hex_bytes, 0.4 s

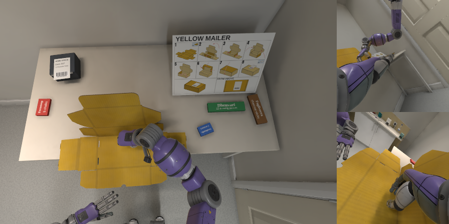R -158 882 148, 1 100 5, -99 1 11, 22, tips 15 28 124, 21 66 126, 4 66 125, -12 66 122. L -269 1025 -116, 55 77 34, -65 64 -40, 30, tips 55 -104 74, 27 -144 96, 4 -153 102, -18 -145 98. Base. Camera 1721, 1 95 32, 100 -1 0

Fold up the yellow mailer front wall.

8038048EF800800800C35800800800800800800800800800800800800800800800800800800B0F800800800800800800800800800800800800800800800
